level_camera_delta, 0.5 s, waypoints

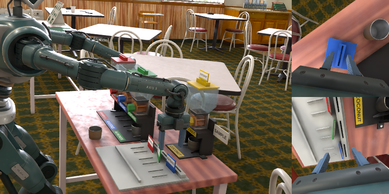R 137 566 1180, 0 100 0, 91 0 42, 70. L -4 629 1820, 23 97 -12, -42 -1 -91, 39. Base. Camera 667, 3 31 95, 100 -8 0

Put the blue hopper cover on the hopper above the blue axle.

R500500500 L501508499500500500470 B500500500
